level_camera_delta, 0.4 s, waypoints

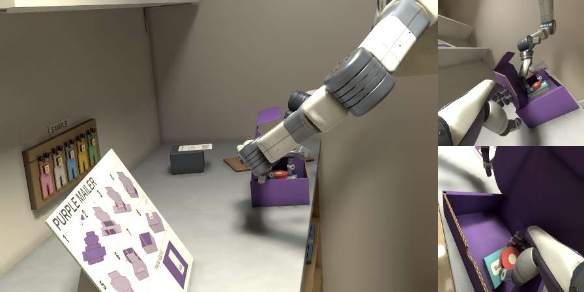R 140 493 1632, -1 100 -1, -91 -1 -41, 47, tips 15 12 124, 21 72 125, 4 77 125, -12 71 122, -28 90 109. L 73 420 1426, -2 81 59, 3 59 -81, 37, tips 15 -20 125, 20 -71 124, 4 -73 125, -12 -74 121, -27 -76 109. Base. Camera 1335, -2 23 97, 100 8 0

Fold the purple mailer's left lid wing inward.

R502511502501500499485t501520497i499489498m499498500r500498499l500500500 L528501531509467502502t500500500i502496501m500500501r500500500l500500500
